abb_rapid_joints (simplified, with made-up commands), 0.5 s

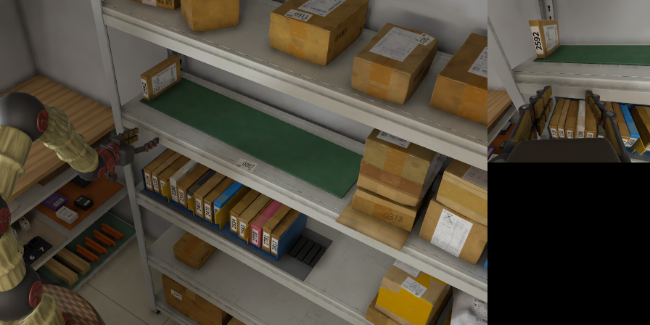R joints -27 1 61 89 22 -43 -11, 697 262 361, 92 19 -34, 20 -98 0, 67. Torso joints 393. Base. Camera -233 -797 1483, 61 43 -67, 58 -81 0
MoveAbsJ [-26.9,0.8,61.3,89.0,21.6,-42.9,-10.7], v10, fine, tool0;
g_MoveTo 66.7;
Set_torso [392.9];
Set_base [0.0,0.0,0.0];

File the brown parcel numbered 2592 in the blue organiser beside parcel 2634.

MoveAbsJ [-30.1,-0.5,52.4,87.0,27.7,-31.7,-18.8], v300, fine, tool0;
